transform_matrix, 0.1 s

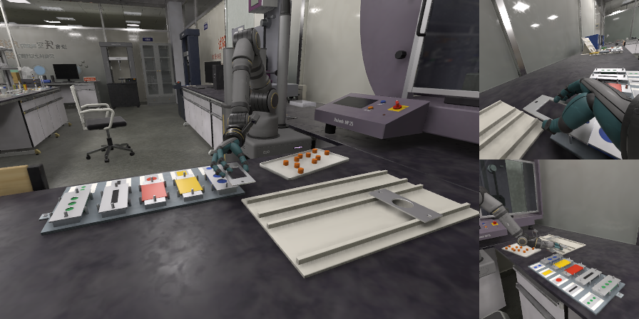R 501 -301 869, 84 9 -54, 18 -98 12, 45, tips 13 10 105, 18 59 105, 3 75 106. Base. Camera 1048 -503 1112, -87 34 -35, 37 93 -1
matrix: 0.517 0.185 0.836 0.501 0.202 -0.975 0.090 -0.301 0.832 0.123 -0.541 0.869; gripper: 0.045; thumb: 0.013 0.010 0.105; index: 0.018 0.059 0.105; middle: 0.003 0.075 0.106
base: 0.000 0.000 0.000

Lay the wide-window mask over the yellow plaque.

matrix: 0.513 0.219 0.830 0.462 0.226 -0.967 0.115 -0.368 0.828 0.129 -0.546 0.869; gripper: 0.029; thumb: 0.013 0.023 0.104; index: 0.018 0.058 0.105; middle: 0.004 0.063 0.104
